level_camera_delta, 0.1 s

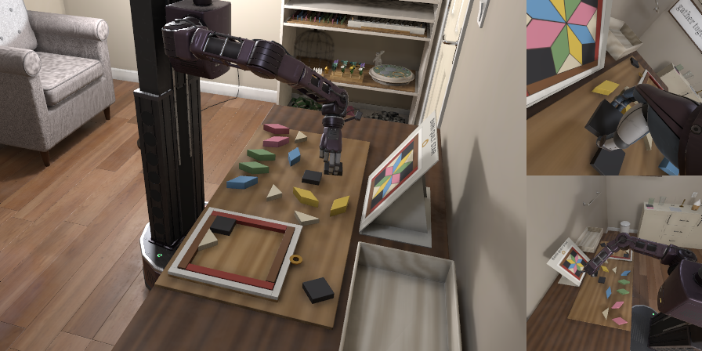R 237 740 1224, 1 100 0, -12 0 -99, 52, tips 13 6 105, 20 71 106, 5 71 105, -9 34 52, -18 33 47. Base. Camera 824, 2 54 84, 100 -3 0

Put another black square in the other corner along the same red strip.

R470486459502503501485t500504500i500499500m500498499r500500500l500500500 B500500500
